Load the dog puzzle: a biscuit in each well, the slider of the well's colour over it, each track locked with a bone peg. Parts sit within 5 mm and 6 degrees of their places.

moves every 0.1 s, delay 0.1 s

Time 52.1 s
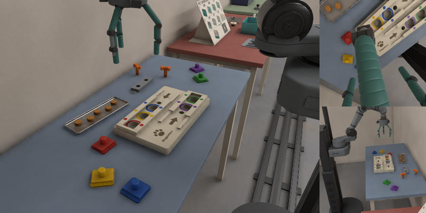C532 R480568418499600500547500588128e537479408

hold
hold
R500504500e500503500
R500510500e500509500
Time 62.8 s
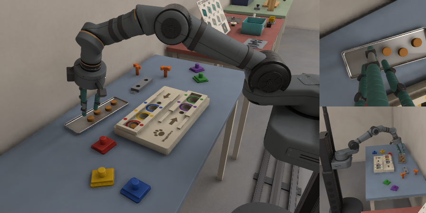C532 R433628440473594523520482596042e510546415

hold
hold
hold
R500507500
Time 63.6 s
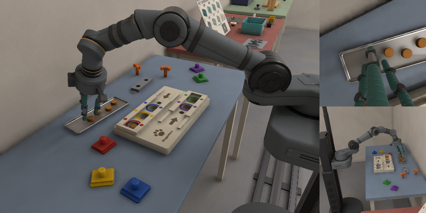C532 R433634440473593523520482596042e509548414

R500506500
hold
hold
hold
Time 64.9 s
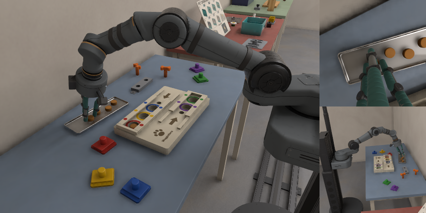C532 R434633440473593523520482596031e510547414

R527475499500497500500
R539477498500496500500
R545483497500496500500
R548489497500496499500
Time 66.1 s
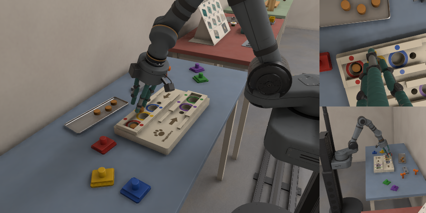C532 R483624437468593518504482598031e545512411

hold
hold
hold
R500506500
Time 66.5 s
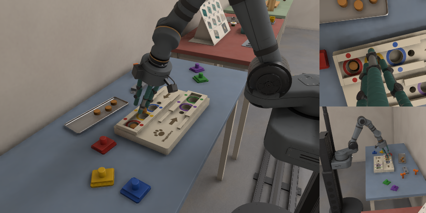C532 R484624437469593518504482598031e545512411

R500511500
R500513500
R500510500
R500507500
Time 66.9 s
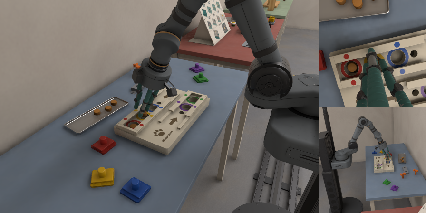C532 R484629437469593518504482598031e542514412

R500504500500500500507
hold
hold
R500500500
hold
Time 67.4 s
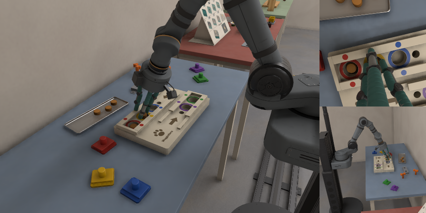C532 R484630437469593518504482598031e541515412

hold
hold
hold
hold
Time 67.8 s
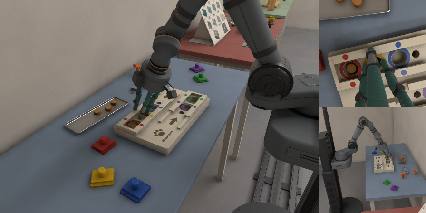C532 R484630437469593518504482598038e541515412

hold
R497490501
R491480503500499500500e508495500
R474481507500497500500
R457489511500495500504
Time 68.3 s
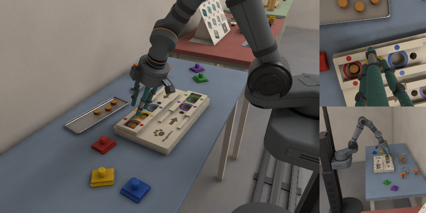C532 R479624439468593518502482598038e542514413

R448497514500494499500
R447502515500494500500
R447505515500494501500
R448507515500494501500
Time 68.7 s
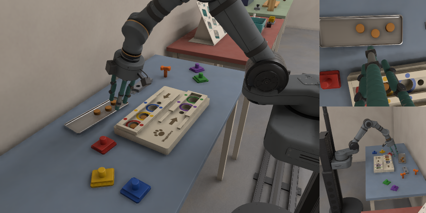C532 R456624445469594515494482598042e528524420

R452508514500495501500
R457508512500496502500
R469506509500497502500
R481504506500498502500
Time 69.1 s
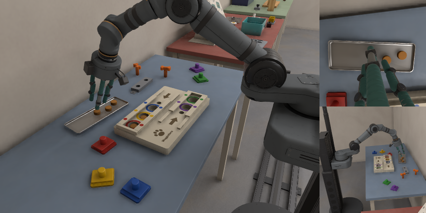C532 R439627450468594513487483598042e516538426

R491501503
hold
hold
hold
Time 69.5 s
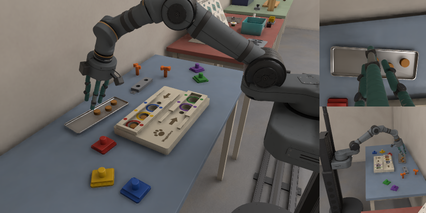C532 R437627450467593513487482598042e515540427

hold
hold
R500508500
R500515500
R500517500
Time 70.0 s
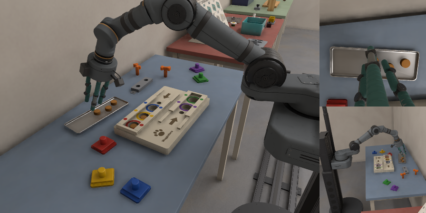C532 R437630450466593513487482598042e515540427

R500515500
R500510500
R500506500
R500503500
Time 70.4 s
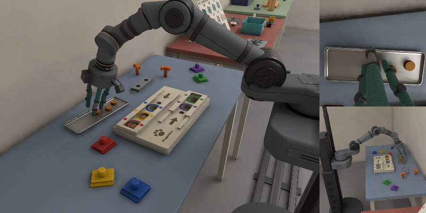C532 R437635451466593513487482598042e514543428

hold
hold
R500500500500499500487
hold
R500500500500500500500
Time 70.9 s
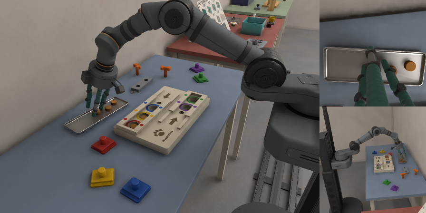C532 R437636451466593512486482597041e514543428

hold
hold
hold
R501498500500500500497
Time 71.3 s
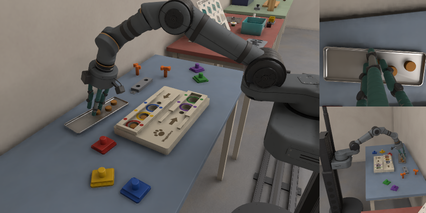C532 R437636451466593513487482597031e514543428

R503489500
R508480500500501500500
R523476501500502500500
R538477500500503499500
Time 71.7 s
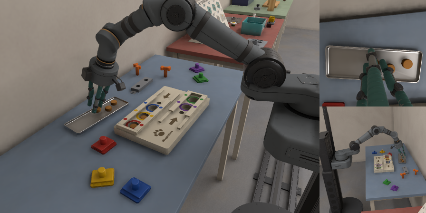C532 R439630451466593513488482598031e518536427

R547480500500504499500
R550486500500505499500
R552492501500505499500
R552496501500505499500
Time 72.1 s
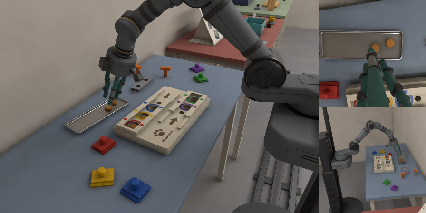C532 R459622451467593515493482598031e533520424

R552499501499505499500
R552501501499505499500
R547504501500504499500
R540507500500504499500
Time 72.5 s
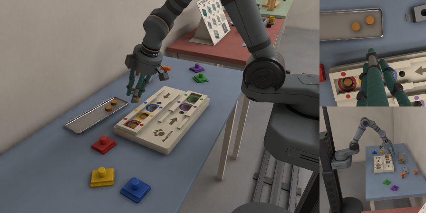C532 R481622451467593517500482598031e546512422

R528507500
R516505501500502498500
R508503501
hold
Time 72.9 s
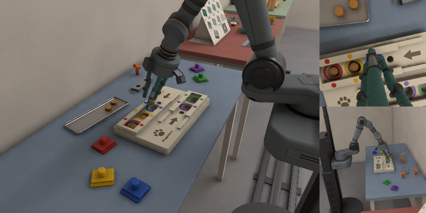C532 R492624451469593518504482598031e550511421

hold
hold
hold
R500506500
R500511500
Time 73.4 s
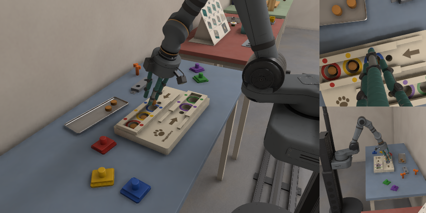C532 R492624451469593518504482598031e549511421

R499512500
R500510500
R501507500
R500504500500500501507
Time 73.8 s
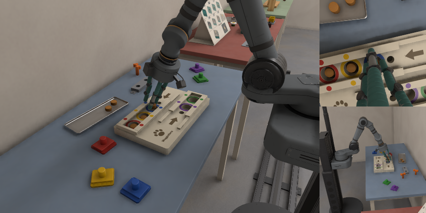C532 R492629451470593518504482598031e546513422

hold
hold
R500500500
hold
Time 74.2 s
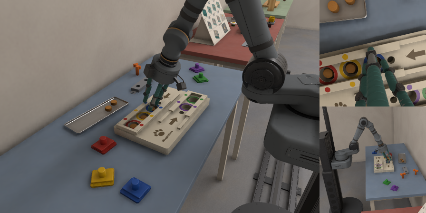C532 R492630451469593518504482598038e545513423

hold
R500490500
R500481500500499499500
R498483501502493498500
R497492502504488498524
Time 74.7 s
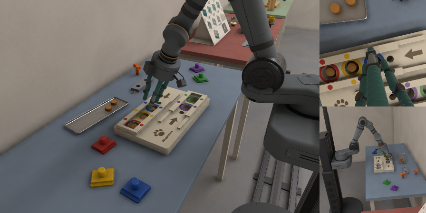C532 R492625451469593518502481598038e549511422

R496498503505485497500
R496499503505484497500
R496499502505483497500
R497499502505483497500
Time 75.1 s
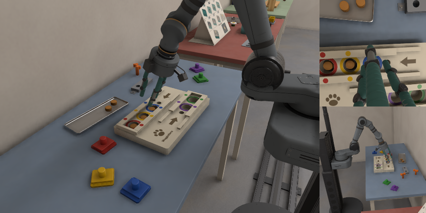C532 R490624453469593518479475594056e549511424

R496499502506484497500
R496500502506484497500
R496500502505484497500
R497500503505484497500
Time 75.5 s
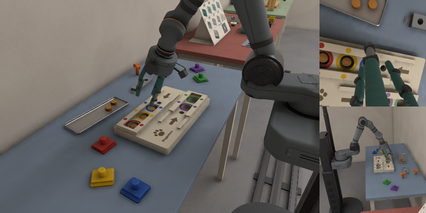C532 R489623453469593519455468584062e549511426

R497500503505484497500
R496499502505484497500
R496499502505484497500
R496500502505484497500
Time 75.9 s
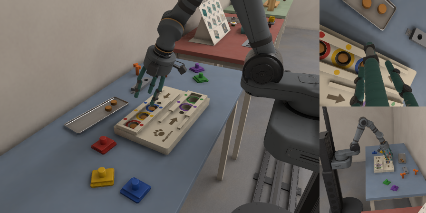C532 R487623454469593518435465567062e548511428

R497500502505485497500
R497500502504488498500
R498500501503492499500
R499500501502495499500
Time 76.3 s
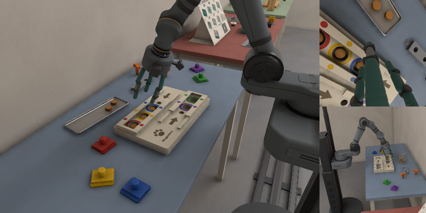C532 R486623455469593519422464550062e548512429

hold
R500500500500499500500
hold
hold
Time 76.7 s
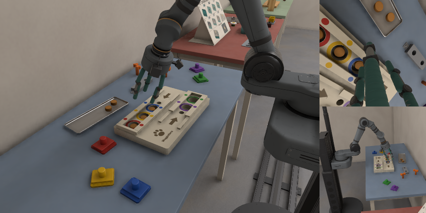C532 R486623455469593519419464547062e548512429

R498507500
R497513501
R498514501
R499511500
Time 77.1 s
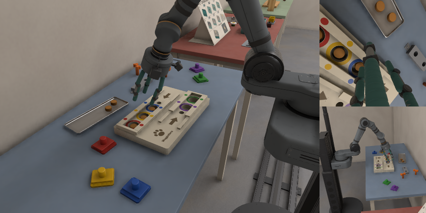C532 R485626455469593518420464547062e546513430

R500507499
R501504500
R502502500
R503502499
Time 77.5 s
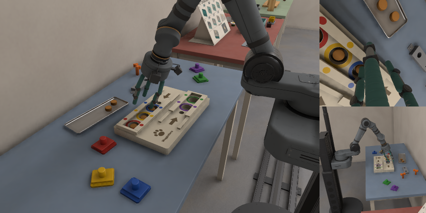C532 R485629455469593518420464547062e543514430

R503501499
R503499500
R502492500
R501486500
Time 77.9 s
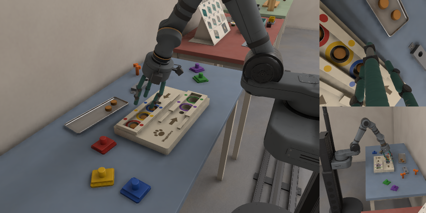C532 R486629455469593518420464547062e545513429

R500485500
R500488500
R499493500
R500498500
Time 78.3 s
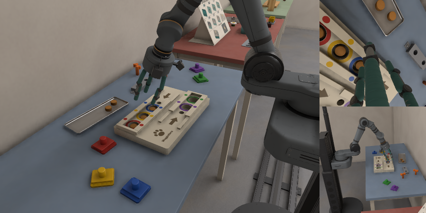C532 R486623455469593519420464547062e549512429

hold
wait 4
R500500501
hold
hold
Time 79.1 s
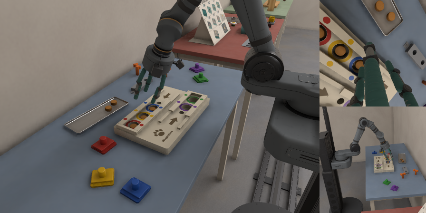C532 R487623455469593519420464547062e549512429

hold
R496496500499504500480e497500495
R491493501498509501500
R486494500497514502500
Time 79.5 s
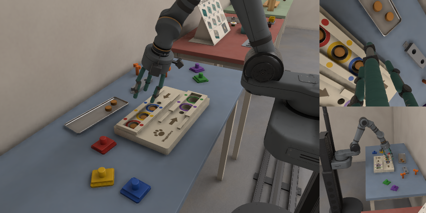C532 R485622455469593519422464551059e548512429

R483497501496517503500
R481499502496518503500
R480500502496518503500
R480500502496518503500
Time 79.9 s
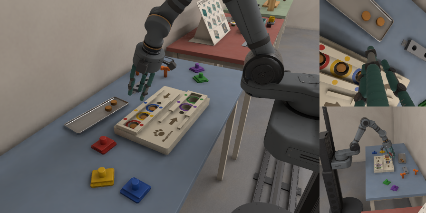C532 R477621456471593521441466573042e542514426

R481501502496519503500
R482501502496519503500
R481502501496518504500
R481503501497518504500
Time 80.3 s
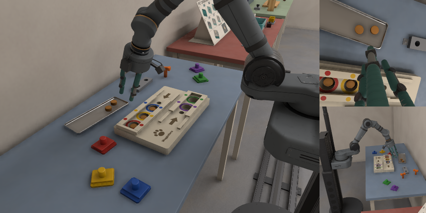C532 R469621457473594522465469589042e535519425

R481503501497518504500
R481503502497518504500
R481504502497518504500
R481504502497518504500
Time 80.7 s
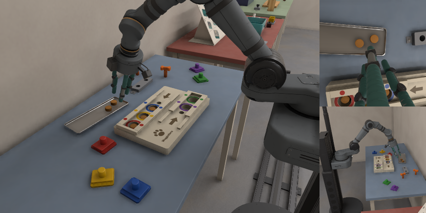C532 R462623457475594524489472596042e530523424

R481504501497518504500
R481505501497518504500
R481506501497518504500
R482507502497516504500
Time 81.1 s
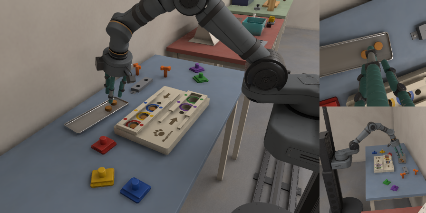C532 R452625458477594526521478595042e521532424

R485506502498514504500
R489505501499510503500
R493503500500506502500
R497501500500503501500
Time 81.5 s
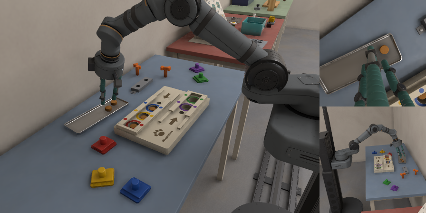C532 R448627458478594528536482591042e517537423

R499500500
hold
hold
R500501500500496501500
R500502500500492501500
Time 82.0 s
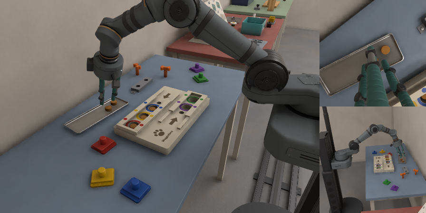C532 R447628458477593528537482591042e517537423

R500505500500490500500
R499509499500490500500
R499514499499492500500
R500517499499495500500
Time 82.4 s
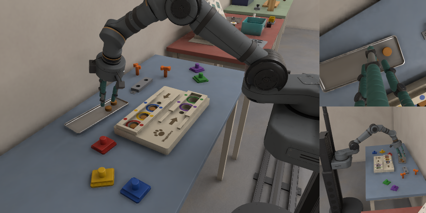C532 R447630458473593525524482595042e518537425

R500514500500498500500
R500509499
hold
R500501500
